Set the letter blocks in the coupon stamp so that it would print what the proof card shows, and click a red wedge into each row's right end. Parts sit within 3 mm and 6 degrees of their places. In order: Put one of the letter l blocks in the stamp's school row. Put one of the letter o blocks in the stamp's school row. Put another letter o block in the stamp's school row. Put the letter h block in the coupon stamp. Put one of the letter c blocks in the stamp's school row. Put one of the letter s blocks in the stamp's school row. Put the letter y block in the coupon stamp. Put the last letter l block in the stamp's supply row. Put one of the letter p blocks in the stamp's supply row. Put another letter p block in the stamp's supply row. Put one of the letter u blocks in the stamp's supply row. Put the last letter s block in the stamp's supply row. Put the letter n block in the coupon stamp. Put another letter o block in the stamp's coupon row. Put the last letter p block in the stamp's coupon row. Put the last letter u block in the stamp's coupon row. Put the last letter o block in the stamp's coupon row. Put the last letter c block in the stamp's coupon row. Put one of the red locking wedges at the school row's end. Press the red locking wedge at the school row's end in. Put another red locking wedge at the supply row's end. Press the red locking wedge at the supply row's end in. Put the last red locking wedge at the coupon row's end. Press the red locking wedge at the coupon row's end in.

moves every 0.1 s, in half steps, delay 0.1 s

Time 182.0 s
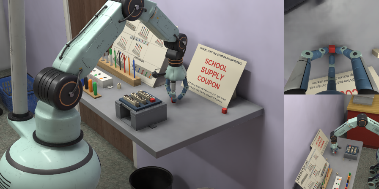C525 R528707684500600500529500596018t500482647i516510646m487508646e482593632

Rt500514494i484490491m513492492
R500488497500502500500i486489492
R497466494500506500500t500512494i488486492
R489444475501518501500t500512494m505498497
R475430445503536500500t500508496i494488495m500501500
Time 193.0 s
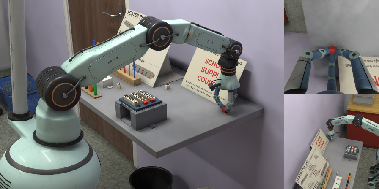C525 R578706656500600500490500599008t500484646i511511645m495503641e505613617

R436438480501530501500i494488495m501500500
R407440468503544503500t500509496i493487495m502499499
R390448462503554503500t500511495i491486494m504498498
R387458461503562506500t500512494i490485492m505497497
R387464461503566506500t500513494i489485491
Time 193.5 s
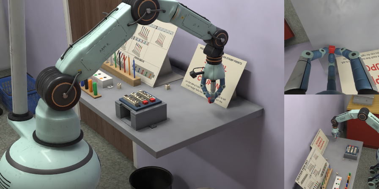C525 R556691649500600503526497596009t500483646i512509646m495503642e488582610

R386466463504568504500t500512495i490486492m504499498
R383466463505572503500t500511495i491486492m503499498
R385468461504572502500i492486493m502499498
R385470461503570503500t500510495m501500499
R382474464504568502500i492486493
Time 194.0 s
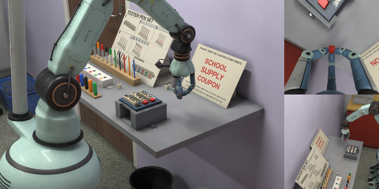C525 R525682639502600508579494561009t500483646i513509646m496502641e465562599

R379480467504564502500
R383490471504554502500t500512495i491485493m502499499
R392502479501544501500t500513494i491485492m503499498
R417516486501530501500
R451528496501516501500
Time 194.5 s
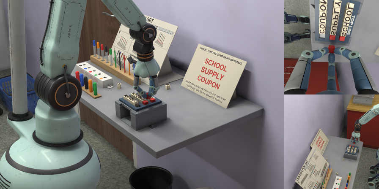C525 R495679632507599509599492514009t500483647i513508646m496502641e444553589

R479526500500508503500t500512494m501500500
R494514503
hold
hold
hold
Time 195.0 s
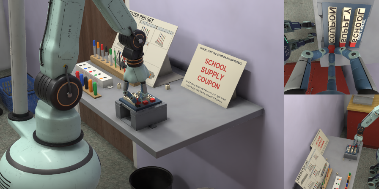C525 R490683632506599509599493508009t500483646i513508646m496503641e445553590

R500502500503498500500
R501506501507498502500
R501510501511498503500t500511495m500499500
R501512501512496505500
R500510503508498503500
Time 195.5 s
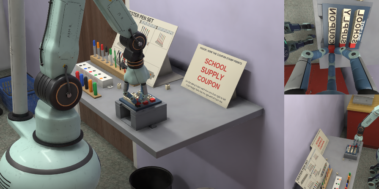C525 R490685632504599515599494510009t500483646i513508646m496502641e447554590

R498508504
R497508505i491486492m499500500
R499508501
R499508499
R496504498t500512494i490486492m501499500
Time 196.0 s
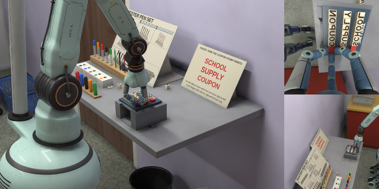C525 R490687633503598517599495510009t500483647i514508646m496502641e449554592

R497504500497500503500t500513493i488486491m505498497
R500504503490500504500t500514493i488485491m503499498
R501506504487500504500
R501508504486500505500t500512494i488484491
R501506501490500504500
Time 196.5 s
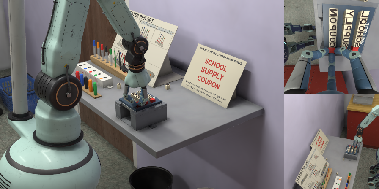C525 R490689633501599510599498510008t500484646i514509646m496502641e451556595

hold
R500500500
hold
Rt500511495i487489492
Rt500505498i495493497m501499500
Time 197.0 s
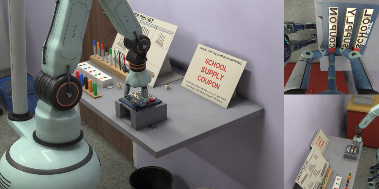C525 R490689633500600507599500510008t500484646i513509646m496502641e452556595

Rt500499500i501500500m499500500
Rt500497500i503501500m498501500
Rt500495500i504501500m496502500
hold
Ri503501500
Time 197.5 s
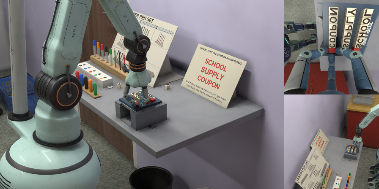C525 R490689633500600507599500510015t500479646i515510646m493504641e452556595

Ri504501500
hold
R500492500i504502501
R500482500i504502502
R494478508504500504500t500501500i502501501m497502501
R488482519508502512500m494504503
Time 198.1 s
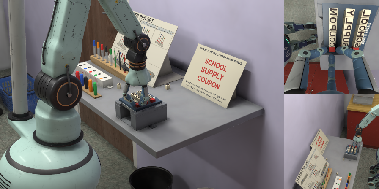C525 R490686634499600508599500510020t500478646i519512647m492505641e450555594

R486488526511504515500t500500501i500499500m492505504
R486492526513504515500t500499500m493504504
R489502518511504512500t500499500m495503503
R497512505m496502502
R500518500
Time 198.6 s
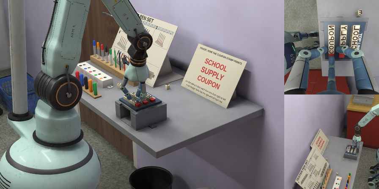C525 R486685639489598517599510508027t500478646i519511647m483510646e452556595

R502518496
R502516496
R500514500m494503503
R499512501m492505505
Rm490506506
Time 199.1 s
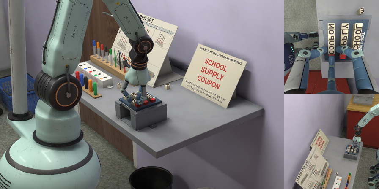C525 R487687639489598517599510508023t500478646i519510646m487507642e453556595

Ri500501500m489507506
Rm487507507
Ri500502500m486508507
Rm485509508
Rt500497500i503503501m481511508
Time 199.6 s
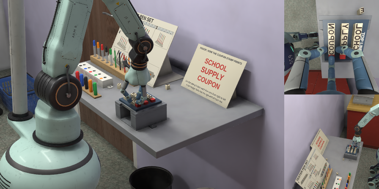C525 R487687639489598517599510508023t500478646i519511646m487507643e453556595

R499496501t500485500i515510500m467519506
R499474501499500501500t500481500i522513500m459524504
R499444511495500497500i516509500m458524501
R500418524490500492500i507503500m483510498
R501406534486498491500i500499500m508496499
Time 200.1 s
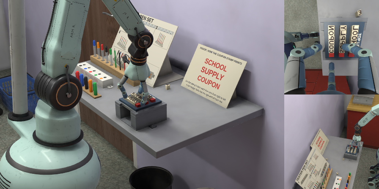C525 R487678640491599514599508507079t500460646i537522647m448530648e446554591

R504406540484498491500m516491500
R505414539485500492500m514492500
R504420537488500492500
R501436528492500494500
R500454521495500497500
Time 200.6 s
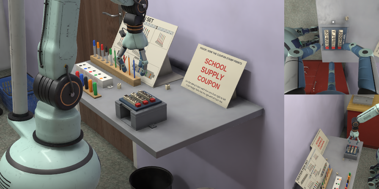C525 R488654650499600502600501507068t500459646i536521647m463521647e440552588

R499476511
hold
hold
hold
hold
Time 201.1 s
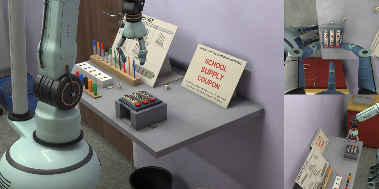C525 R488650652500600500600500507067t500459646i536521647m464521647e440552588

hold
hold
hold
hold
hold
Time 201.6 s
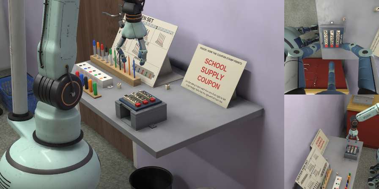C525 R488650652500600500600500507067t500459646i536521647m464521647e440552588

done
